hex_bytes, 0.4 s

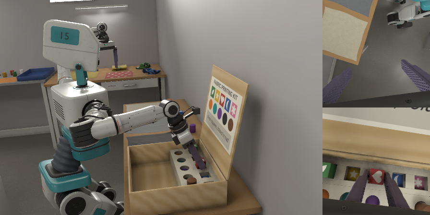R 122 562 945, 43 90 5, 12 -1 -99, 40. L -380 334 1820, 0 100 -1, -82 -1 -57, 128. Base. Camera 642, -2 33 94, 100 5 0

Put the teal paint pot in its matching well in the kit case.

84F80375C800800800AF7800800800800800800000800800800
